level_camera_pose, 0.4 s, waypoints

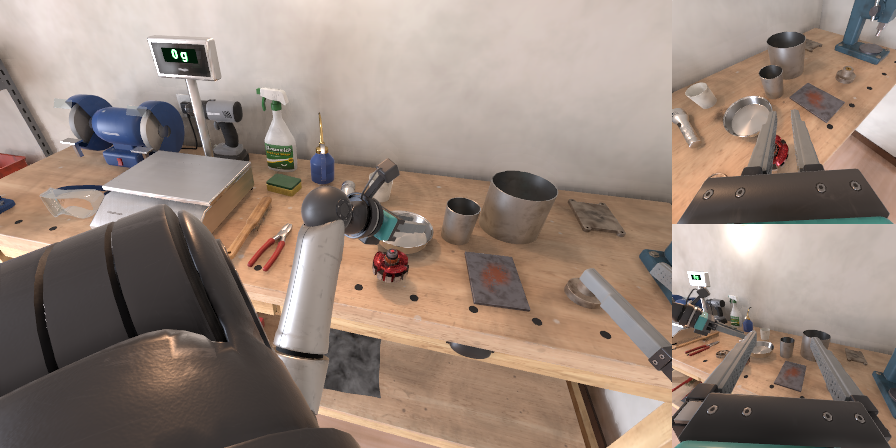R 331 274 260, -12 -2 99, 99 2 12, 80. L 144 374 492, 69 50 53, 61 0 -79, 20. Camera 551, 0 61 80, 100 0 0
R583568315488498599599502512080 L536594373569550553561500421020

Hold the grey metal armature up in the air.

L519612370566550557565500424078
